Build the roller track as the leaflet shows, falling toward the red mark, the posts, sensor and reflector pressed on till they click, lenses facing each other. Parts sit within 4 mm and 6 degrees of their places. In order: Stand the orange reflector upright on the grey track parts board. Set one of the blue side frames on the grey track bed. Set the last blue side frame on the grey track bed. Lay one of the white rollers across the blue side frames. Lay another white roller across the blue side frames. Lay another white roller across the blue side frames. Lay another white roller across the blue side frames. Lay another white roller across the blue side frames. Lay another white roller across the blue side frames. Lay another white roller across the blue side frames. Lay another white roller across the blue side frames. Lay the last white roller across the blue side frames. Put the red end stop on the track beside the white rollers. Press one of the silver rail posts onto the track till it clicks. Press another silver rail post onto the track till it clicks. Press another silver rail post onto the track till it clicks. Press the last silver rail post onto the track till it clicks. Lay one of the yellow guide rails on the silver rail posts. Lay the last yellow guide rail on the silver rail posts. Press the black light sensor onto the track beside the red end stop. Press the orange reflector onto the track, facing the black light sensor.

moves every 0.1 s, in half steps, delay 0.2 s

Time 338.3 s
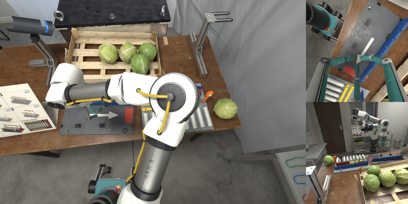C565 R437670316499600497496503600022t500482700i515508699m485509699e519570282

R625494562e574526470
R625496562e568526470
R625498562501498499500e563530472
R625498562503496497500e557532475
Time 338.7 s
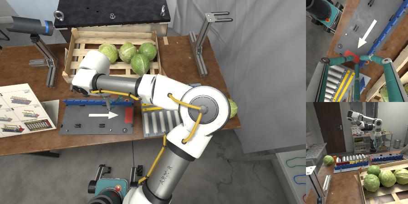C565 R456668326499600497494502600022t500482700i515508699m485509700e530573277

R625498562e550534479
R625498562501496499500e544534482
R625498562e537530483
R625498562501496499500e530528488
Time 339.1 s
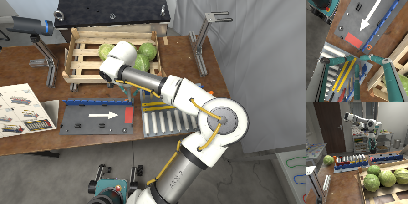C565 R481668339500600498492502600022t500482700i515508699m485509700e542579272

R625498562e524530493
R625500562e517530500
R625504562503498497500e511530506
R624510561503496497500e504530513
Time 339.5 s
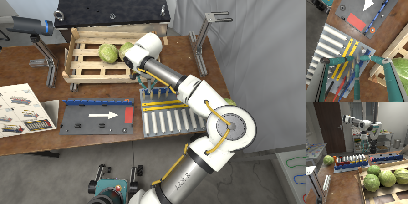C565 R502668350499600498490501599022t500482700i515508699m485509700e547584270

R617520557e500534517
R607534552501496499500e495542524
R582560541e495548524
R555582528e495546524
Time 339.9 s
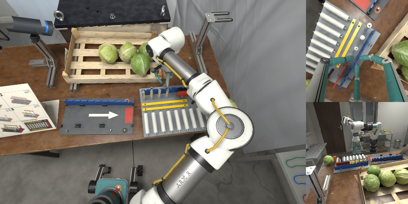C565 R521670359500600499489501599022t500482700i515508699m485509700e547587271

R530584513
R511568506
R501540499
R499518496
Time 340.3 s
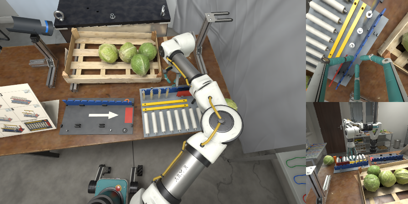C565 R533683365500600499487501599022t500482700i515508699m485509700e547594275

hold
hold
hold
R497514497
